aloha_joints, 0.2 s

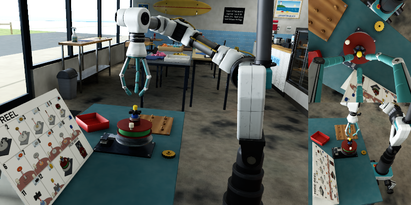R joints 120 19 -93 89 -68 95 146, 483 46 257, 0 0 -100, -25 97 0, 36, tips 0 -24 199, 21 12 200, -21 12 200. Torso joints 266. Base. Camera 105 1030 540, 28 -92 -29, -95 -30 5
[2.101, 0.331, -1.618, 1.557, -1.182, 1.664, 2.553, 0.20, 0.000, -0.024, 0.199, 0.021, 0.012, 0.200, -0.021, 0.012, 0.200, 0.266, 0.000, 0.000, 0.000]

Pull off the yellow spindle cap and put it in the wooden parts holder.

[2.051, 0.340, -1.646, 1.601, -1.228, 1.608, 2.573, 0.09, 0.000, -0.018, 0.197, 0.013, 0.008, 0.197, -0.013, 0.008, 0.197, 0.266, 0.000, 0.000, 0.000]
